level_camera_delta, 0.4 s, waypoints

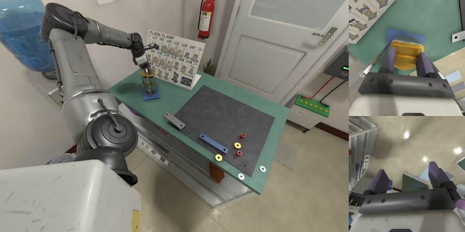R 357 376 -369, 0 100 0, 12 0 -99, 94. L -159 496 732, 29 95 6, 22 0 -98, 49. Base. Head 83 53. Camera 676, 0 80 61, 100 0 0

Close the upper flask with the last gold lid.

R500500501 L500512500500500500490 B500500500 E500500
